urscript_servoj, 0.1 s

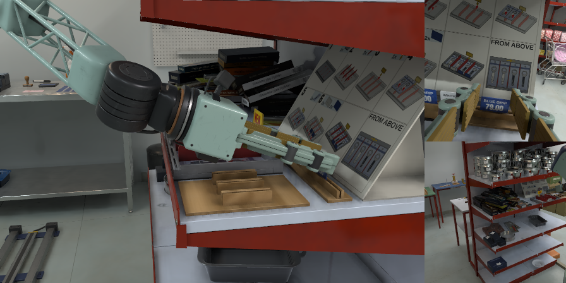R joints 46 55 60 88 43 73, 1044 -720 376, 94 0 -34, 0 -100 0, 55. Torso joints 21. Base. Camera 745 -1328 599, 18 94 -29, 98 -18 0
servoj([0.8021, 0.9618, 1.0559, 1.5309, 0.7434, 1.2813])
rq_move(175)
set_torso([0.021])
set_base([0.000, 0.000, 0.0000])

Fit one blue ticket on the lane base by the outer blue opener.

rq_move(233)
